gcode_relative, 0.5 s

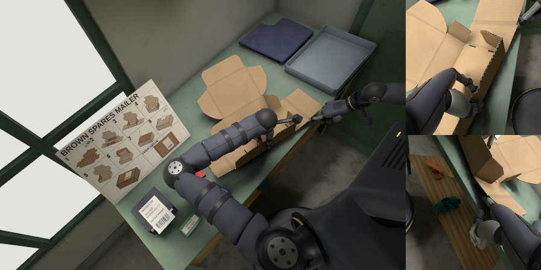R 389 -274 792, -5 -6 -100, 64 77 -7, 0, tips 26 84 87, 27 143 97, 5 40 64, -10 38 59, -21 38 54. L 420 9 850, -32 9 -94, -85 41 33, 37, tips 19 -30 124, 24 -50 124, 1 -115 127, -8 -28 101, -20 -38 93. Camera 69 321 1712, 51 -11 -86, -43 -89 -14

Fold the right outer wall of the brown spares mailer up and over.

T1 G91 G1 X22.0 Y8.2 Z2.6 A8.6 B-6.8 C7.5 S0.0
T1 M100 (index) -2.7 -2.3 1.9
T2 G91 G1 X-5.0 Y-0.9 Z-15.0 A0.3 B-5.6 C-0.1 S22.6
T2 M100 (middle) 1.3 2.3 0.9
T2 M100 (ring) 0.8 0.5 -1.8
